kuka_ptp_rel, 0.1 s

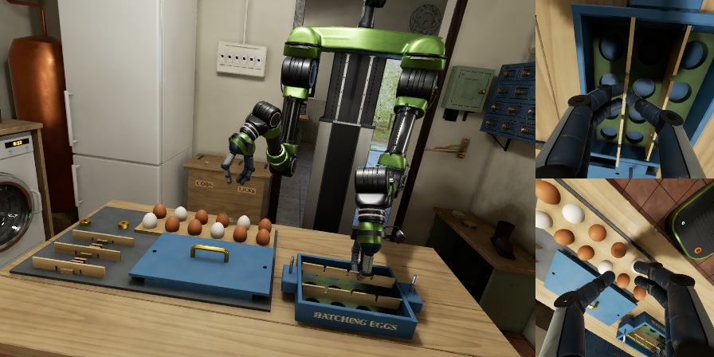R joints 5 1 137 -22 -93 -161, 467 -303 180, 11 -8 -99, -82 56 -14, 25, tips 0 -22 145, 12 20 146, -12 20 146. L joints -14 24 86 -16 -80 -158, 634 118 65, -11 2 -99, 97 20 -11, 0, tips 0 8 145, 12 -8 146, -12 -7 146. Torso joints 599. Base. Camera 1325 27 501, -92 -24 -32, -29 95 12

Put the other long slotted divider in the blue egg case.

R: GRIP(25.3)
L: PTP_REL {A1 0.35, A2 -0.16, A3 -0.47, A4 0.75, A5 0.72, A6 0.05}
